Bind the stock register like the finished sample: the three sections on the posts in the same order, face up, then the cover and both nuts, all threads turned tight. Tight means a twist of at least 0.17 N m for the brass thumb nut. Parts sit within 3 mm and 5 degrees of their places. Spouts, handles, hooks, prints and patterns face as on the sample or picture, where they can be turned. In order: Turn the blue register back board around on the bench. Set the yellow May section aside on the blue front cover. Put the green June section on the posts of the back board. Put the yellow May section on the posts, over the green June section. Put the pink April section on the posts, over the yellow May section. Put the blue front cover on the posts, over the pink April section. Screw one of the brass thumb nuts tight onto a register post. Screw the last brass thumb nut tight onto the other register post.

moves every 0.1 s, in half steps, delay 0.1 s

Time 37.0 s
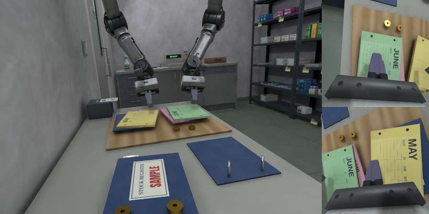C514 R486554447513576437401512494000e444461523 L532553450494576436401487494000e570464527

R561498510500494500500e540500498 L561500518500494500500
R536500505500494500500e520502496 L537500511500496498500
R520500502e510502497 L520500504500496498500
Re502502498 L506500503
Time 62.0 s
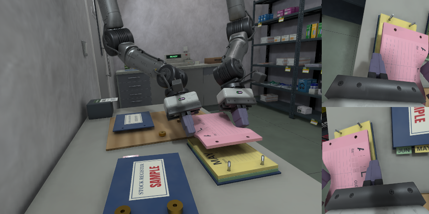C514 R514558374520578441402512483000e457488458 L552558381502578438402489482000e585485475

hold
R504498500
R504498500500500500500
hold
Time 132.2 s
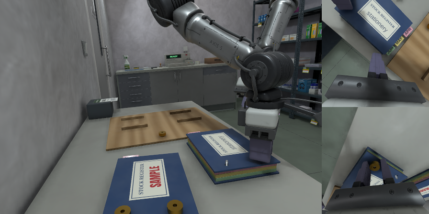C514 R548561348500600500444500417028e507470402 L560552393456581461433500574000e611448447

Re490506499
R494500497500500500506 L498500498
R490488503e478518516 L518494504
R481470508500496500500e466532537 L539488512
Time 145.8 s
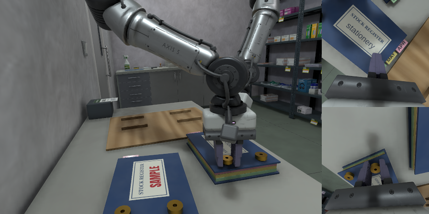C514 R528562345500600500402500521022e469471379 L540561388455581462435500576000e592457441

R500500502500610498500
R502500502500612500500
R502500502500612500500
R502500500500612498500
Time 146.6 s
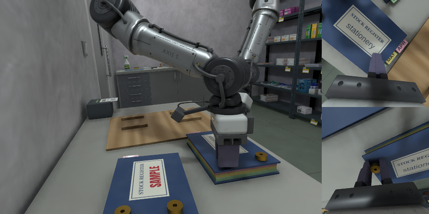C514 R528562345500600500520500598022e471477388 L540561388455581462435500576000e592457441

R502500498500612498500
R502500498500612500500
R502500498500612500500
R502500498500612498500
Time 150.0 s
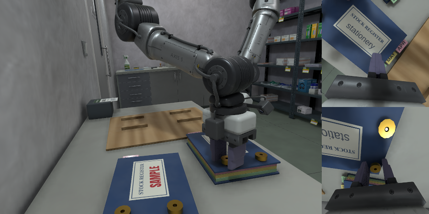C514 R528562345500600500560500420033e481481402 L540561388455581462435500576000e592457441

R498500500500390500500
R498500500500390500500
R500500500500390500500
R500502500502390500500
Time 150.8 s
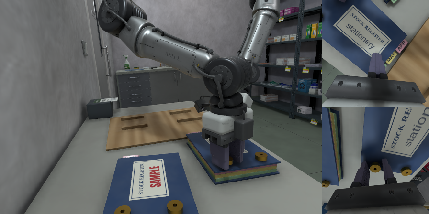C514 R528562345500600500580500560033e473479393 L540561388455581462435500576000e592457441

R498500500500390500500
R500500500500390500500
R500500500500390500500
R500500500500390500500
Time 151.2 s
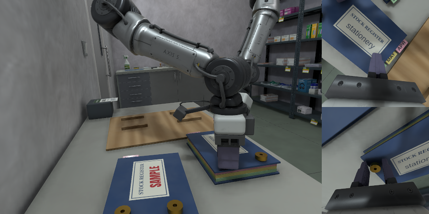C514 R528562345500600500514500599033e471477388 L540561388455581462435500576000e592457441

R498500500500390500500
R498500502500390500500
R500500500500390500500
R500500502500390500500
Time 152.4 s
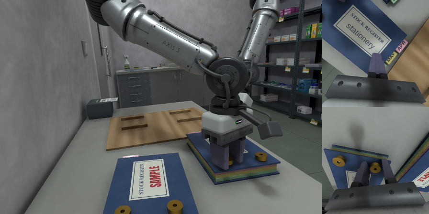C514 R528562345500600500419500441033e469469376 L540561388455581462435500576000e592457441

R500504502500482500500
R500502502500498500500
R500500502500526500500
R500500502500554500500
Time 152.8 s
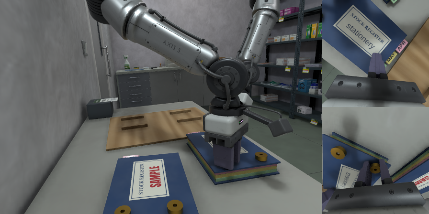C514 R528563345500600500432500426023e469468375 L540561388455581462435500576000e592457441

R500500502502582500500
R500500502502600500500
R500500502500610500500e501508512
R500500502500610500500
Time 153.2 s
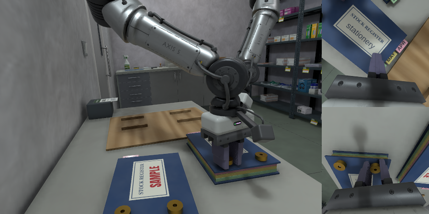C514 R528563345500600500405500470022e469470377 L540561388455581462435500576000e592457441

R500500502500612500500
R500500502500612500500
R500500502502612500500
R502500502500612500500
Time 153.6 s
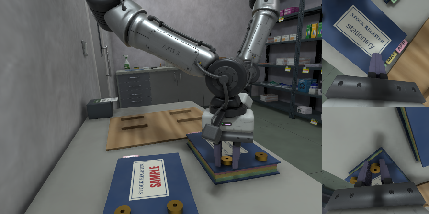C514 R528563345500600500411500546022e470472381 L540561388455581462435500576000e592457441

R502500502500612500500
R502500502500610498500
R502500502500610498500
R502500502500612498500
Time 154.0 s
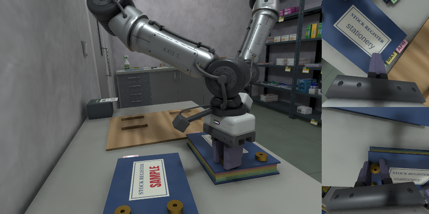C514 R528563345500600500470500595022e470475385 L540561388455581462435500576000e592457441

R502500500500612498500
R502500500500612498500
R502500500500612500500
R502500500500612500500
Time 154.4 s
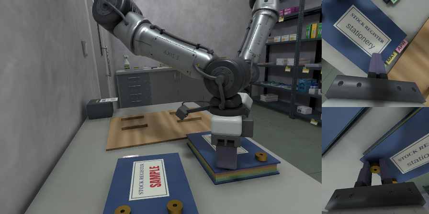C514 R528563345500600500546500589022e472477390 L540561388455581462435500576000e592457441

R502500500500612498500
R500500500500612498500
R500500500500612498500
R500500500500612498500
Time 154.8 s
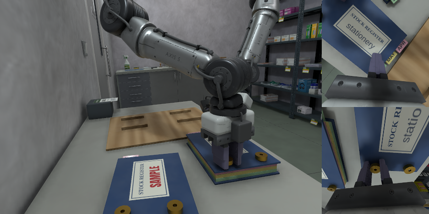C514 R528563345500600500595500530022e475479395 L540561388455581462435500576000e592457441

R500498500500612500500e514506519
R500498500500610500500
R500498500500610500500
R500498500500610500500
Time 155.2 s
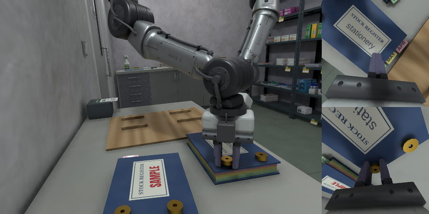C514 R528563345500600500588500453022e479480399 L540561388455581462435500576000e592457441

R500498500500612500500
R500498500500610500500
R500498500500610500500
R500498500500610500500
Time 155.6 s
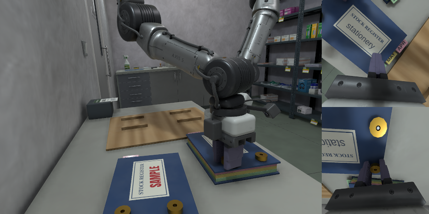C514 R528563345500600500528500404022e484481403 L540561388455581462435500576000e592457441

R500498500500610500500
R500498502500606500511e519498514
R500498502500578500500
R500498502500546500500
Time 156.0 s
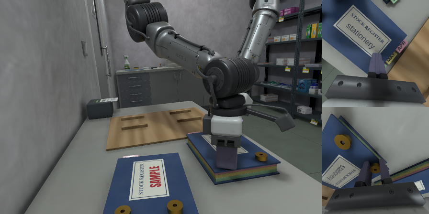C514 R528563345500600500453500412022e489480406 L540561388455581462435500576000e592457441

R500500502500520500500
hold
hold
R500500500500500500500
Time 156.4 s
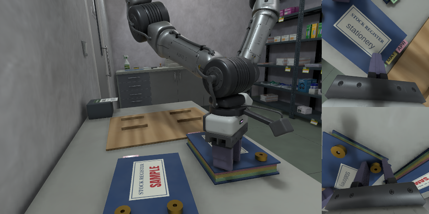C514 R528563345500600500435500424033e490480407 L540561388455581462435500576000e592457441

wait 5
R498500502
hold
hold
hold
R500500502500470500500
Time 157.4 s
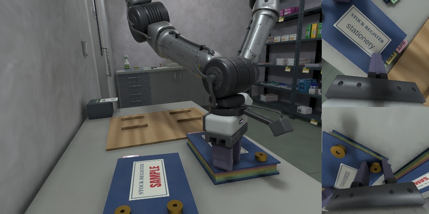C514 R528563345500600500435500424033e490480407 L540561388455581462435500576000e592457441

R500500502500436500500
R498500500500410500500
R498500500500398500500
R498502500500392500500
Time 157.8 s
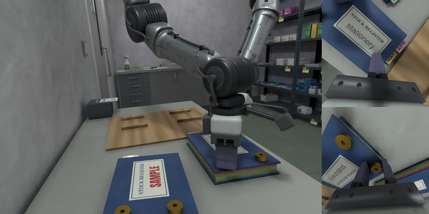C514 R528563345500600500468500405033e488481406 L540561388455581462435500576000e592457441

R498502500500390500500
R500500500500390500500
R500500502500390500500
R500500502500390500500e472498475
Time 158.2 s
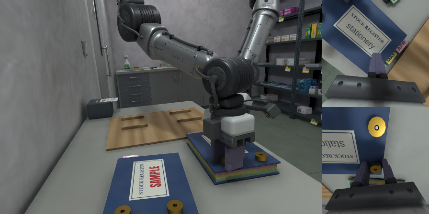C514 R528563345500600500544500410033e483481403 L540561388455581462435500576000e592457441

R498500500500392500500
R498500498500390500500
R500500500502390500500
R500500502502390500500
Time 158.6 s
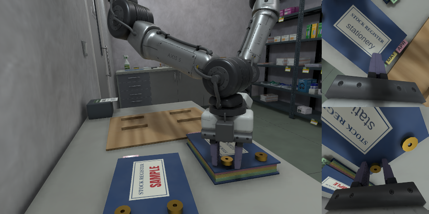C514 R528563345500600499595500467033e478480398 L540561388455581462435500576000e592457441

R498500502500390500500
R498500500500390500500
R500500500500390500500
R500500500500390500500
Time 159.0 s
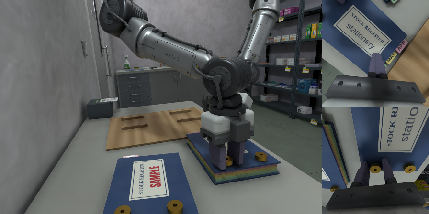C514 R528563345500600500590500544033e474479394 L540561388455581462435500576000e592457441

R500502502500390500500
R500500500500390500500
R500500502500390500500
R498500502500390500500
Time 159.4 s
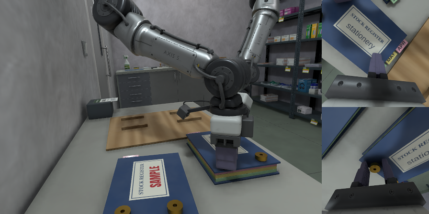C514 R528563345500600499532500595033e472477389 L540561388455581462435500576000e592457441

R500500500500390500500
R500500500500390500500
R500500502502390500500
R498500500500392500500
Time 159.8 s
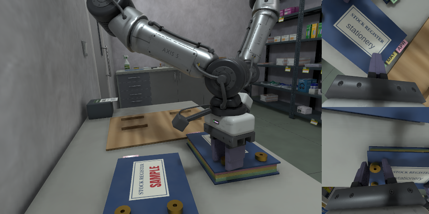C514 R528563345500600499465501594033e470475384 L540561388455581462435500576000e592457441

R498500500500392500500
R498500502500390500500
R500500502500390500500
R500502502500390500500 L502510504
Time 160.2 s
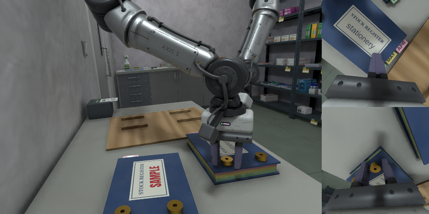C514 R528563345500600500406500533033e469472380 L540561388455581462435500576000e592457441

R500500500500390500500
R498500500500390500500
R500500500500394500485
R500502502500424500500
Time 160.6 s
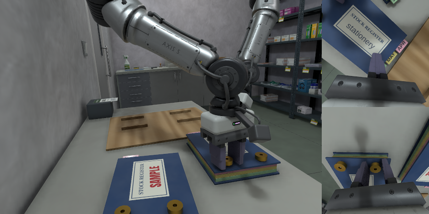C514 R528563345500600500410500457033e469469377 L540561388455581462435500576000e592457441

R500500502500456500500
R498500502500482500500
R500500502500498500500
R500502502500526500500
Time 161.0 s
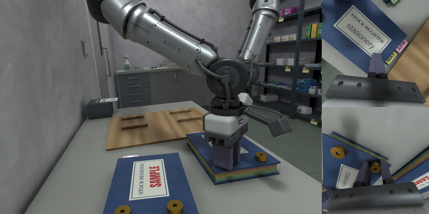C514 R528563345500600500433500426024e469468375 L540561388455581462435500576000e592457441

R500502502500554500500
R500500502500582500500
R500500502500600500500
R500500502500608500500e499510512
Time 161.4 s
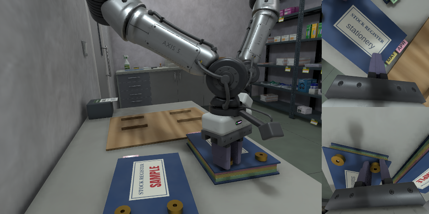C514 R528563345500600500412500452023e469469377 L540561388455581462435500576000e592457441

R500500502500610500500
R500500502502612500500
R500500502500612500500
R500500502500610500500
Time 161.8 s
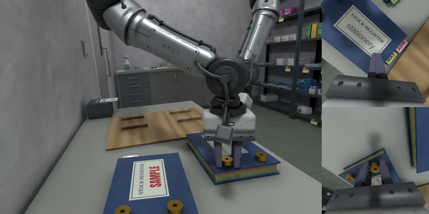C514 R528563345500600500404500528023e469472380 L540561388455581462435500576000e592457441

R500500502500610500500
R500500502500610498500
R500500502500610498500
R500500502500612500500
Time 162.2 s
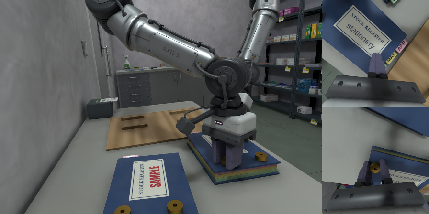C514 R528563345500600500452500588023e470474384 L540561388455581462435500576000e592457441

R500500502502612500500
R500500502502610500500
R500500502500610500500
R500500502500610500500
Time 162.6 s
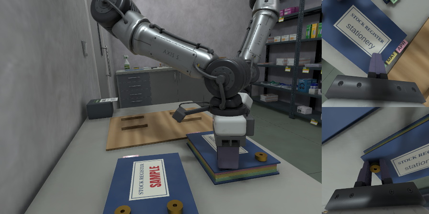C514 R528563345500600500529500596023e472477388 L540561388455581462435500576000e592457441

R500500502500610500500
R500500504500610500500
R500500504500610498500
R500500504500612498500e510508519
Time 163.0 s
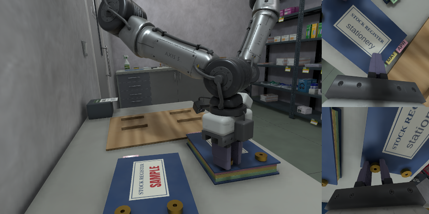C514 R528563345500600500588500547023e474479393 L540561388455581462435500576000e592457441

R500500502500612500500
R500500502500610500500
R500500502500610500500
R500500502500610500500
